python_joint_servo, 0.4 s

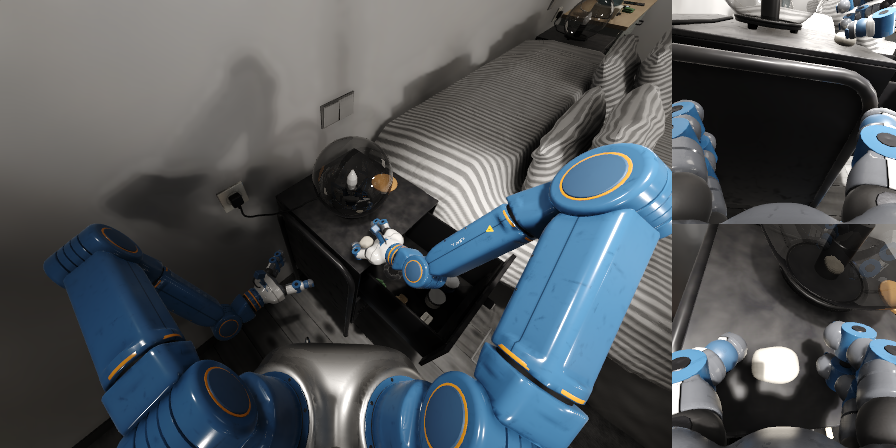R joints 22 44 14 140 157 50 -140, 456 -80 272, 73 47 -50, 63 -74 22, 57, tips 0 -41 116, 15 39 117, -15 39 117. L joints 46 68 0 125 -84 -73 72, 383 142 192, 71 -70 -7, -68 -71 19, 115, tips 0 72 116, 15 -71 117, -15 -71 117. Torso joints 17. Camera 54 2 873, 60 2 -80, 3 -100 0
right.servo_j([0.385, 0.777, 0.242, 2.451, 2.732, 0.874, -2.450])
right.gripper.move(0.057)
right.move_thumb(0.000, -0.041, 0.116)
right.move_index(0.015, 0.039, 0.117)
right.move_middle(-0.015, 0.039, 0.117)
left.servo_j([0.803, 1.185, 0.000, 2.190, -1.459, -1.277, 1.260])
left.gripper.move(0.115)
left.move_thumb(0.000, 0.072, 0.116)
left.move_index(0.015, -0.071, 0.117)
left.move_middle(-0.015, -0.071, 0.117)
torso.move(0.017)

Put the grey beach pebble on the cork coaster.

right.servo_j([0.364, 0.848, 0.192, 2.421, 2.705, 0.921, -2.446])
right.move_index(0.015, 0.039, 0.118)
right.move_middle(-0.015, 0.039, 0.118)
left.servo_j([0.803, 1.189, 0.001, 2.185, -1.459, -1.276, 1.262])
torso.move(0.018)
